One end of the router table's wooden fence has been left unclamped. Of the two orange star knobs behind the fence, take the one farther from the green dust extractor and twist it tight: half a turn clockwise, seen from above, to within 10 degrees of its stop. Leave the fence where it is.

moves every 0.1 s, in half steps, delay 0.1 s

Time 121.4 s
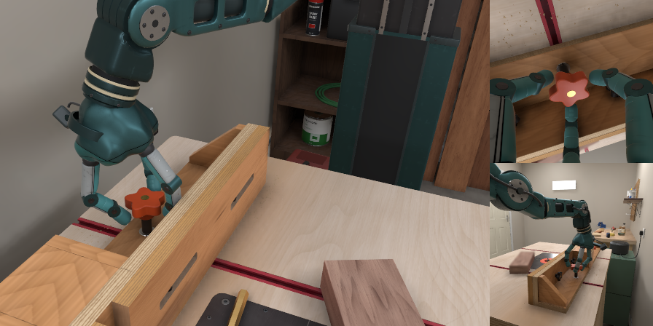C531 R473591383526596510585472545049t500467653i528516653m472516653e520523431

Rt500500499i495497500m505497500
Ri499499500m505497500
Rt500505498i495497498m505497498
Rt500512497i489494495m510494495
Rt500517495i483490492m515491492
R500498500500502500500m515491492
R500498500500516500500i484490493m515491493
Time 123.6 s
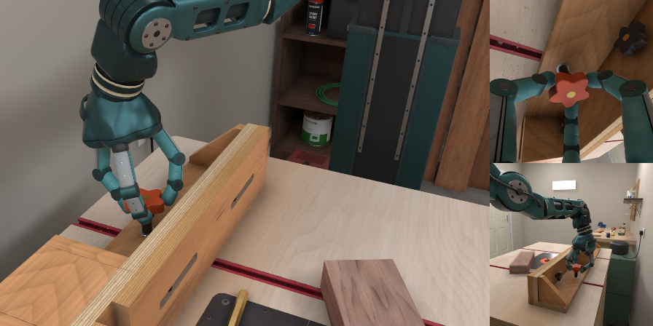C531 R473592382524595482584470455041t500469652i524514652m476514652e521523431

R500496504499540498500i486489493m514490493
R500496504499538498500i486489493m514489493
R501496506499538498500i486489493m514489493
R501496506501540497500i486489493m514489493
R501496506501540497500i486489493m514489493
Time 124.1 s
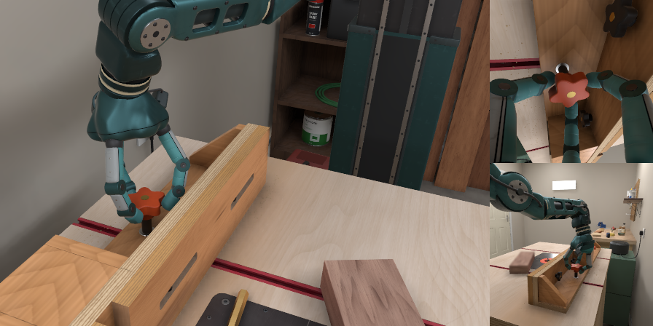C531 R473592382517595473560469427041t500469652i524514652m476514652e521523431

R501496506499540498500i486488493m514489493
R501496506499540498500i486488493m514489493
R502496506499540498500i486488493m514489493
R502496506501538497500i486488493m514489493
R502496506501538497500i486488493m514489493
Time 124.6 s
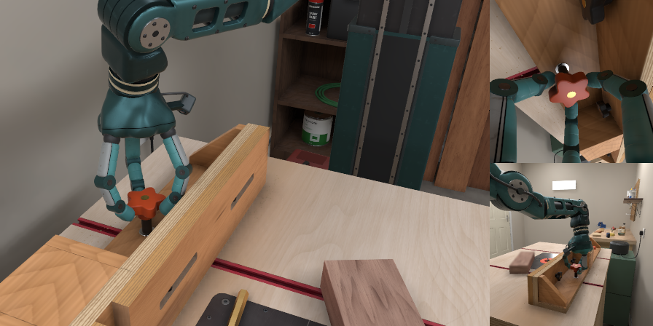C531 R472592382507595469530468410041t500469652i524514652m476514652e521523431

R503496507499540498500i486488493m514489493
R503496507499540498500i486488493m514489493
R503496507499540498500i486488493m514489493
R503496507499540498500i486488493m514488493
R505496507499540498500i486488493m514488493
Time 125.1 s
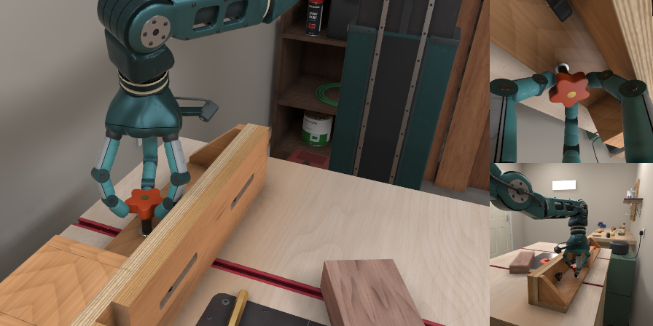C531 R472592382497595468500468405041t500469652i524514652m476514652e521523431

R505496507498540496500i486488493m514488493
R505496507498538496500i486487493m514488493
R505496507500538496500t500514496i486487493m514488493
R507496506501540497500i485487492m514488493
R507496506499540498500i485487492m514488493
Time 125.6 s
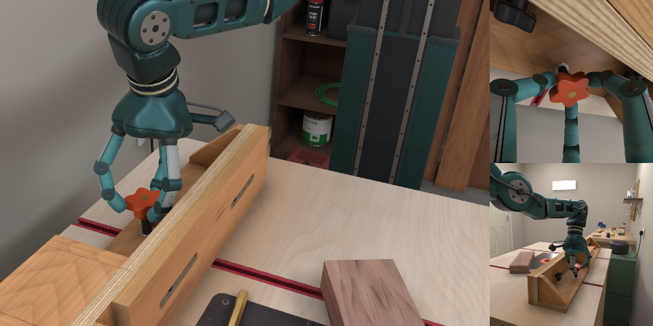C531 R472592383487595470466468412041t500469652i524514652m476514652e520522431

R507498506499540498500i485487492m514488492
R507498506498540496500i485487492m514488492
R507496506498540496500i485487492m514488492
R506496504498538496500i485487492m514488493
R508496503498538496500i485487492m514488493
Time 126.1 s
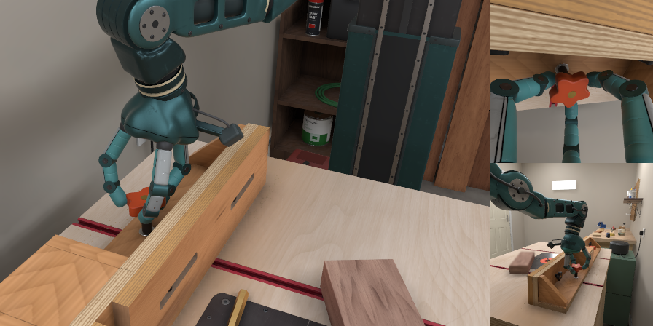C531 R472592383478595476437468430041t500470652i525514653m476514652e520522431

R508496503499540498500i485487492m514488493
R508496503499540498500i485487492m514488493
R508496503498536496500i485487492m514488493
R508496503498524496500i485487492m514488493
Ri485487492m514488493
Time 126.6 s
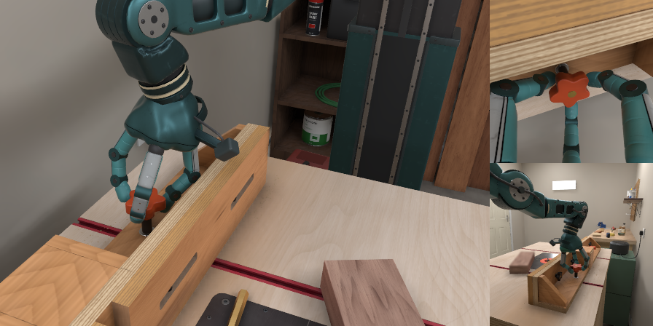C531 R472592384472595486415469458041t500470652i525514653m476514652e520521430

Ri485487492m514488493
Ri485487492m514488493
Rt500510496i488490494m511491495
Rt500504499i496496499m504497499
Rt500499500i501500500m499500500
Rt500499500
Rt500498500i501500499m499501499
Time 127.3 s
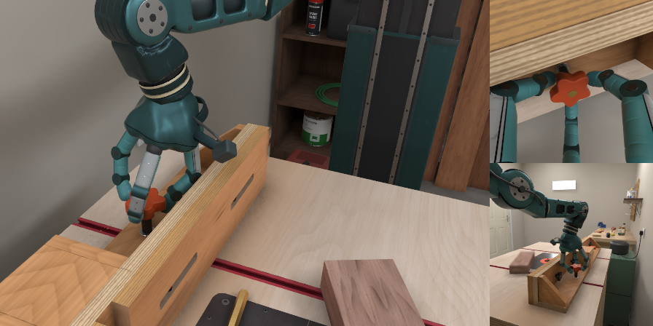C531 R472592384472595486414469459044t500469653i526515653m475514653e520521430

Rt500497500i501500499m499501499
Rt500496500i502501499m497502499
Rt500498500
Rm498501500
hold
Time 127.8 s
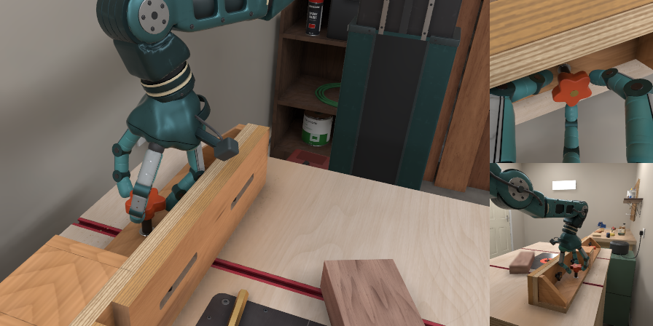C531 R473591384472595486414469460052t500465653i530517653m471517652e520522431

Ri501501500
R498490501501498497500m499501500
R498476501503498497500
R496458495502500495500
R494444487
R486426473497502503500
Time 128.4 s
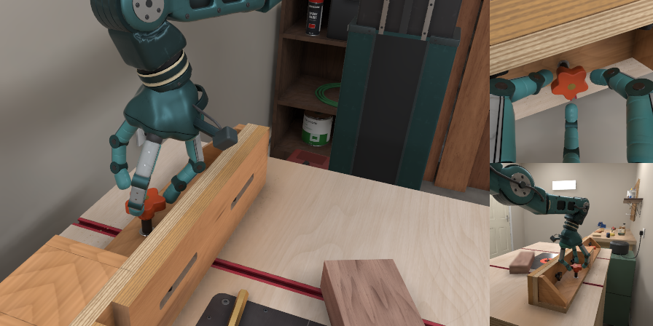C531 R472587384475596487414472459054t500465653i531518653m470518652e519518430

R480414463495502509500
R475404463493502509500
R475404472494502507500
R486438487497502503500
hold
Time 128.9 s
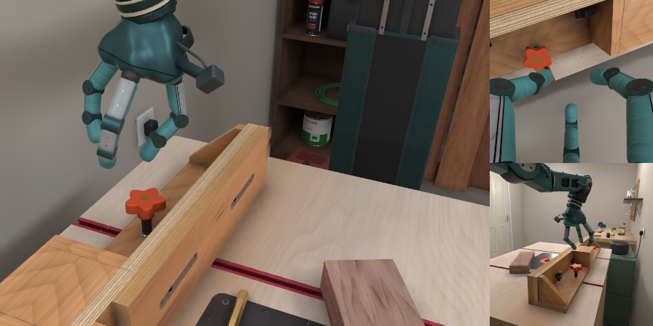C531 R467565376470594484414466461054t500465653i531518653m470518652e516502425

R500500500
hold
hold
hold
hold
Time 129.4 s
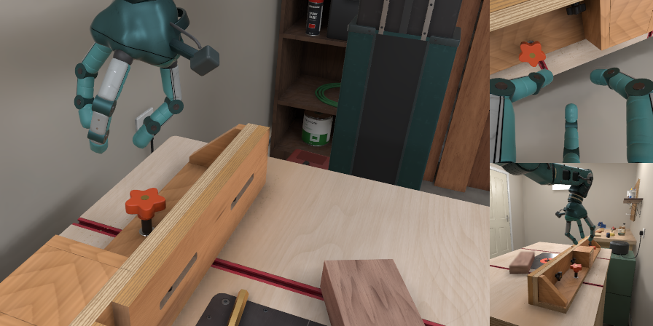C531 R466561375469594483414465462054t500465653i531518653m470518652e516498425

hold
hold
hold
hold
hold
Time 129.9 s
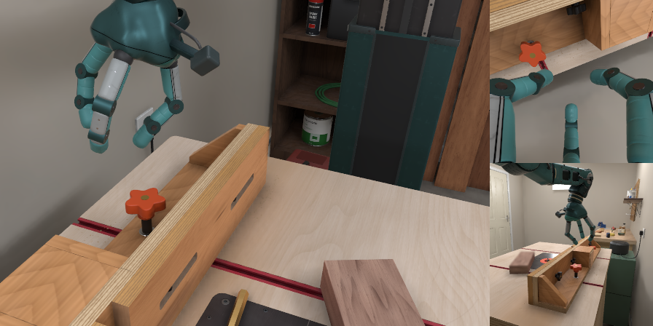C531 R466561375469594483414465462054t500465653i531518653m470518652e516498425

hold
hold
hold
hold
hold
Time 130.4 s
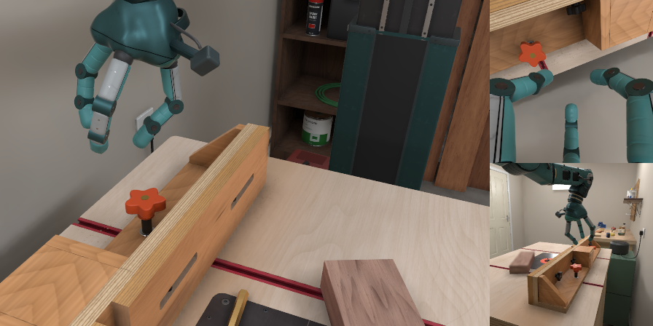C531 R466561375469594483414465462054t500465653i531518653m470518652e516499425

done
